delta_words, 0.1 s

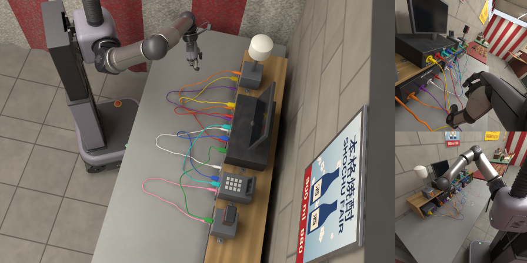R 119 1516 1023, 41 90 -12, -19 -4 -98, 29, tips 13 11 91, 13 68 92, 5 36 62, -8 34 55. Base. Camera 1816, 6 91 42, 100 -7 0

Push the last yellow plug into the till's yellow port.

R left 3 up 1 away 5 tipaway 0 open 1t500500500i500500500m500500500r500500499 B500500500
